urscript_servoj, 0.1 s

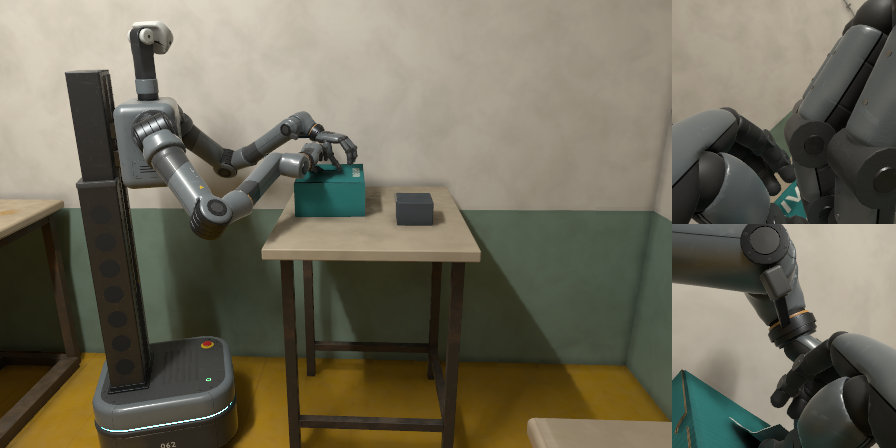R joints 23 43 -34 121 58 -19 -7, 568 17 949, 43 66 -62, 33 52 78, 28, tips 18 25 123, 25 69 125, 6 69 124, -15 69 121. L joints 37 25 -26 104 36 -59 9, 670 19 945, 33 -27 -90, -71 56 -43, 29, tips 17 -24 124, 26 -69 124, 6 -69 124, -15 -70 121. Torso joints 561. Base. Camera 210 -1752 1318, 22 92 -31, 97 -24 -1
servoj([0.3982, 0.7506, -0.6006, 2.1205, 1.0128, -0.3250, -0.1171]) # right
rq_move(181) # right
set_thumb([0.018, 0.025, 0.123]) # right
set_index([0.025, 0.069, 0.125]) # right
set_middle([0.006, 0.069, 0.124]) # right
set_ring([-0.015, 0.069, 0.121]) # right
servoj([0.6537, 0.4315, -0.4579, 1.8122, 0.6225, -1.0275, 0.1639]) # left
rq_move(178) # left
set_thumb([0.017, -0.024, 0.124]) # left
set_index([0.026, -0.069, 0.124]) # left
set_middle([0.006, -0.069, 0.124]) # left
set_ring([-0.015, -0.070, 0.121]) # left
set_torso([0.561])
set_base([0.000, 0.000, 0.0000])

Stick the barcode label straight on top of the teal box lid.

servoj([0.4010, 0.7520, -0.6025, 2.1167, 1.0177, -0.3224, -0.1194]) # right
rq_move(180) # right
set_thumb([0.017, 0.025, 0.123]) # right
set_index([0.025, 0.068, 0.125]) # right
servoj([0.6245, 0.4285, -0.4658, 1.8171, 0.6006, -0.9981, 0.1595]) # left
rq_move(179) # left
set_thumb([0.017, -0.023, 0.124]) # left
set_index([0.025, -0.069, 0.124]) # left
set_base([0.000, 0.000, 0.0002])
